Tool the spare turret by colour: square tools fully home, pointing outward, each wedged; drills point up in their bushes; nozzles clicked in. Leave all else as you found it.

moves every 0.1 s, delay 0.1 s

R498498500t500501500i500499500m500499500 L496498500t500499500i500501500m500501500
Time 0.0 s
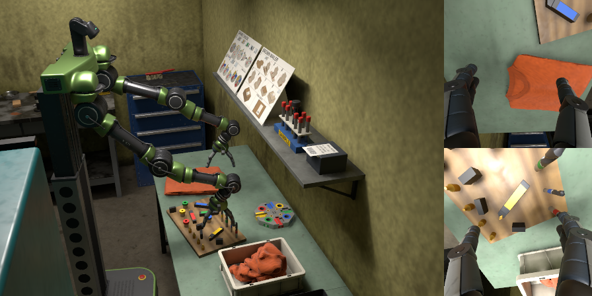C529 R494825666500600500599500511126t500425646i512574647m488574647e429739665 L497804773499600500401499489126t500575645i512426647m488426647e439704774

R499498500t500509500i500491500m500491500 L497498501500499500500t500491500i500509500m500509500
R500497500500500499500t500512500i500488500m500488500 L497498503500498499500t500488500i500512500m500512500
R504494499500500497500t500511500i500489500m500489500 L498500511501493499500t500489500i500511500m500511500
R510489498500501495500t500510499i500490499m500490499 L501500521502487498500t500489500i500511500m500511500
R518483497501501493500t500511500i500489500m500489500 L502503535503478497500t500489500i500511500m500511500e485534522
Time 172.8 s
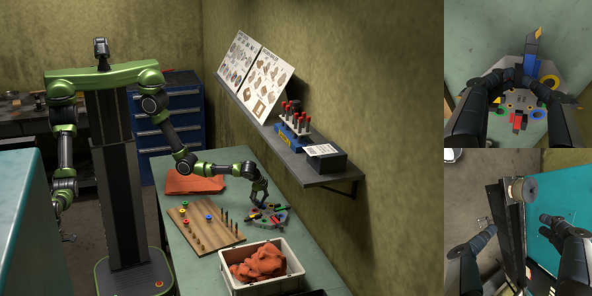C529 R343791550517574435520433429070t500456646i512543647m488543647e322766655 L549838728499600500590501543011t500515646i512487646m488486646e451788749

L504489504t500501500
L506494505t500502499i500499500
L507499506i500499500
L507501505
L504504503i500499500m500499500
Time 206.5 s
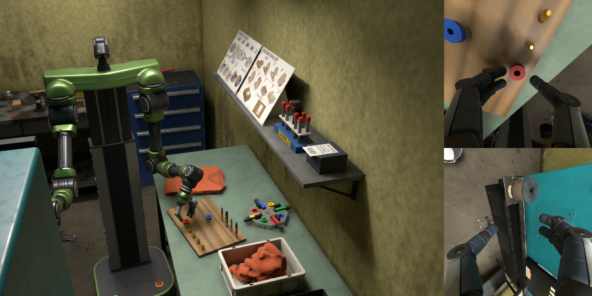C529 R343791550517574435520433429070t500456646i512543647m488543647e322766655 L451833692500600500431500428038t500529645i512473647m488473647e408797768

L501502499
L502506499
L502510499
L501512500
L500511501
L499509501
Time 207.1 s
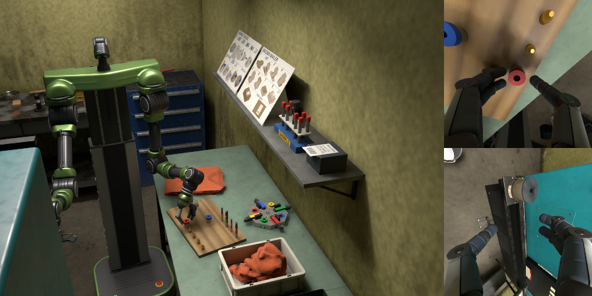C529 R343791550517574435520433429070t500456646i512543647m488543647e322766655 L452837691500600500431500428038t500529645i512473647m488473647e408797768

hold
L500502501
hold
hold
Lt500495500i500505500m500505500
L500499501500501500500
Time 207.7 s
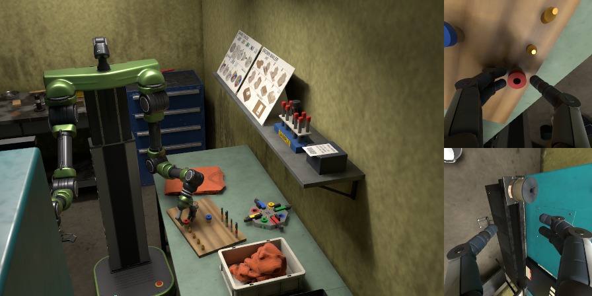C529 R343791550517574435520433429070t500456646i512543647m488543647e322766655 L452839691500600500431500428038t500528645i512473647m488473647e408797768

Li500505500m500505500
Lt500495500i500505500m500505500
Li500505500m500505500
Lt500495500i500505500m500500499
Lt500501500i500505500
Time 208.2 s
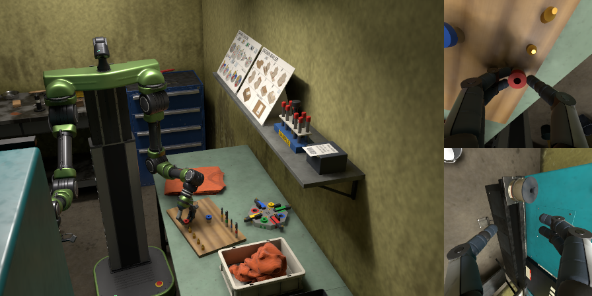C529 R343791550517574435520433429070t500456646i512543647m488543647e322766655 L452839691500600500430500428026t500522646i512480647m488478647e408797768

L500499501499499500500t500499500i500501500m500502500
L502497502499498500500t500491497i500506498m500509498
L506492503500496500500t500483493i500511495m500515496
L518481507500490500500t500484494
L532468511500484500500m500515495
L547456516500476500500t500485495i500510497m500516495
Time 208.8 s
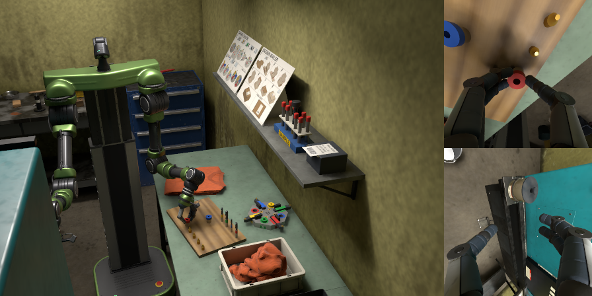C529 R343791550517574435520433429070t500456646i512543647m488543647e322766655 L454836692500600500434500425021t500520645i512484646m488479647e408797768

L558450520500470500500t500483493i500511496m500518494
L564450523500466499500t500481492i500513495m500519493
L567453524500465499500t500480492m500520493
L568463525499464499500t500481492
L568474525498464498500
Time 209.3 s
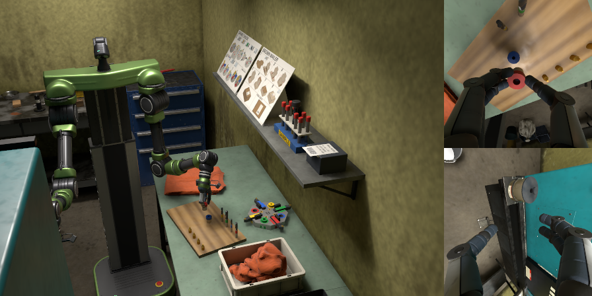C529 R343791550517574435520433429070t500456646i512543647m488543647e322766655 L479816700500600499474499404020t500519644i512484646m488479647e418797760

L567487525497464497500
L567498524497465497500
L568512524496465497500
L568525524496464497500
L567537524496464497500
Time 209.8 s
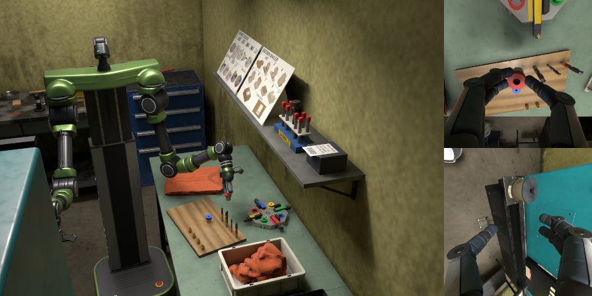C529 R343791550517574435520433429070t500456646i512543647m488543647e322766655 L507810709503600496523495403020t500519644i512484646m488479647e431795756

L564545523495466498500
L556547520496470498500
L546543517496475498500
L530532511498483498500
L517519506499490498500
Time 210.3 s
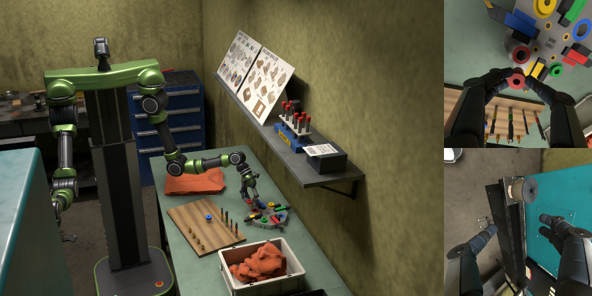C529 R343791550517574435520433429070t500456646i512543647m488543647e322766655 L537829720508599491570488429020t500519644i512484646m488479647e438793757

L506509502
L501503501
hold
hold
hold
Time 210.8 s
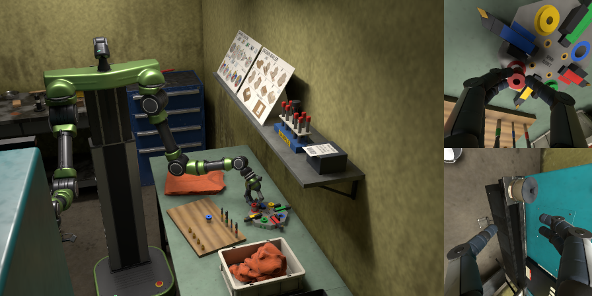C529 R343791550517574435520433429070t500456646i512543647m488543647e322766655 L542834721510599491576487436020t500519644i512484646m488479647e439793757

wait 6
L499498501
hold
hold
L498499500503500498500
L497501498508499495500
L497503497510498494500
L498504498508499495500
L498503500t500482493m500521492
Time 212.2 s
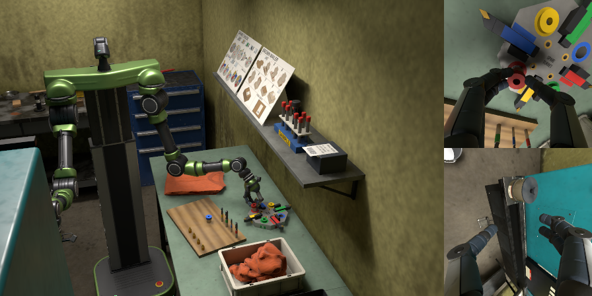C529 R343791550517574435520433429070t500456646i512543647m488543647e322766655 L541835721514599499576488436020t500519644i512484646m488479647e437793756

L498502502
L497502503
L496502503
L496502503500500501500
L498501502501500503500
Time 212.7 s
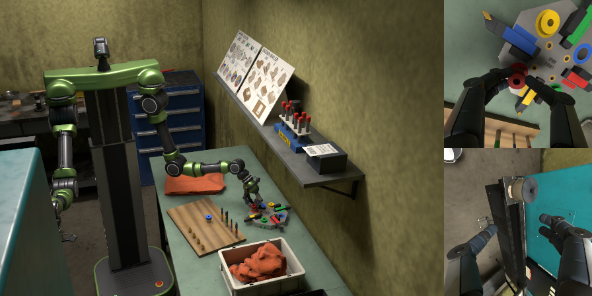C529 R343791550517574435520432429070t500456646i512543647m488543647e322766655 L541836721517599502575488435020t500519644i512485646m488479647e436794756

L499502501503500505500
L500503499506500507500
L501504498507500508500
L502504497508500509500
L502504498506500508500
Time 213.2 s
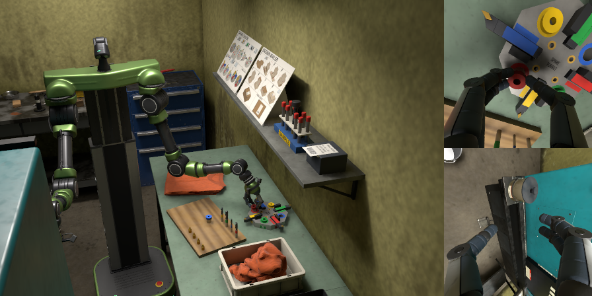C529 R343791550517574435520433429070t500456646i512543647m488543647e322766655 L542837720511599508576497435020t500520644i512485645m488479647e440792754

L501505498
L500506499
L499507500
L499508500
L498510499
